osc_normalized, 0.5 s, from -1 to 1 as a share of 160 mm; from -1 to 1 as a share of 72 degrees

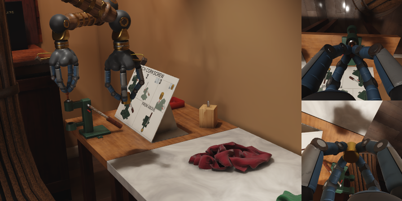R 726 68 261, 0 0 -100, -79 -61 0, 30, tips 0 -27 179, 25 0 178, 0 22 178, -24 -1 179. L 368 114 238, 0 0 -100, -95 -31 0, 6, tips 0 13 179, 12 0 179, 0 -13 179, -14 0 179. Base. Camera 1671 -1134 699, -54 79 -29, 83 55 -5

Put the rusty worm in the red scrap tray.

[0.000, 0.000, 0.000, 0.000, 0.000, 0.000, 0.85, 0.000, 0.000, 0.000, 0.000, 0.000, 0.000, 0.000, 0.000, 0.000, 0.000, 0.000, 0.000, -0.001, 0.001, 0.473, 0.000, 0.000, 0.000, 1.00, 0.000, -0.017, -0.015, -0.026, 0.006, -0.020, 0.003, 0.029, -0.025, 0.032, -0.006, -0.021, 0.000, 0.000, 0.000]
